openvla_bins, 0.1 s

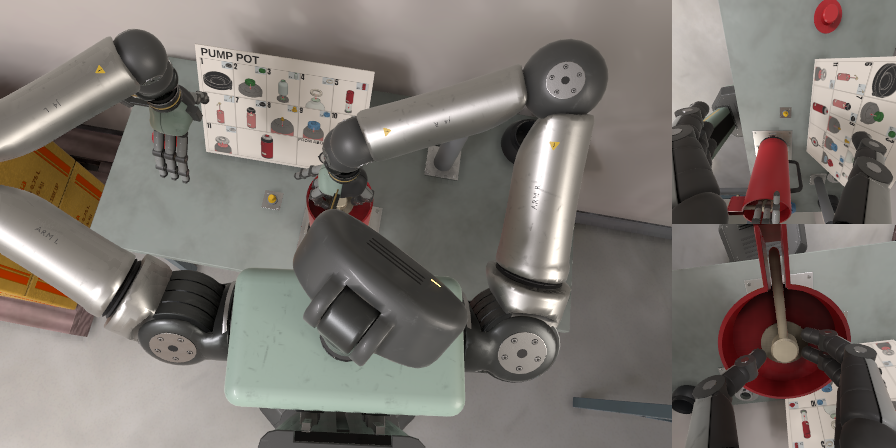R 11 -56 1024, -3 28 96, -98 -22 4, 40, tips 0 -30 144, 23 28 146, 0 28 146, -23 97 134. L -293 -174 987, 0 29 96, 26 -92 28, 126, tips 0 87 137, 23 -86 139, 0 -86 139, -23 -86 139. Base. Camera 1225, 0 -30 -95

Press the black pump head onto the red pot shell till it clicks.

128 126 121 128 128 128 83 128 128 128 128 128 128 128 129 128 128 128 128 128 128 128 128 128 128 255 128 128 128 128 128 128 128 128 128 128 128 128 128 128 128
